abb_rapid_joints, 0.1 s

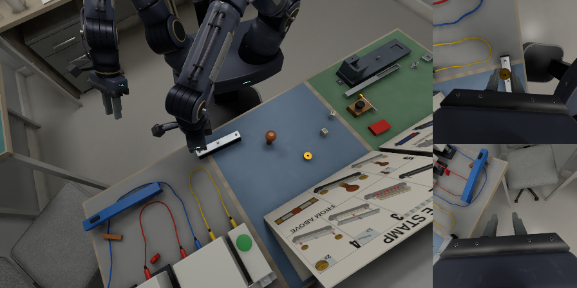R joints 19 -22 -5 135 -50 28 50, 317 -408 165, 50 -33 -80, -65 -75 -10, 32. L joints -54 60 -22 64 8 70 127, 460 -162 110, -3 -7 -100, -100 0 3, 24. Torso joints 440. Camera 734 -87 705, -40 -3 -92, 18 98 -12
T_ROB_R: MoveAbsJ [18.7,-21.9,-5.2,135.2,-49.8,28.1,49.5], vmax, fine, tool0;
T_ROB_R: g_MoveTo 32.1;
T_ROB_L: MoveAbsJ [-53.7,59.7,-22.1,64.0,8.2,70.3,127.0], vmax, fine, tool0;
T_ROB_L: g_MoveTo 23.9;
Set_torso [439.7];

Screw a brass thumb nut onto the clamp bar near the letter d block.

T_ROB_R: MoveAbsJ [18.7,-21.9,-5.1,135.2,-49.8,28.1,49.6], vmax, fine, tool0;
T_ROB_L: MoveAbsJ [-56.1,62.7,-23.4,60.8,6.4,72.6,129.7], vmax, fine, tool0;
T_ROB_L: g_MoveTo 13.2;
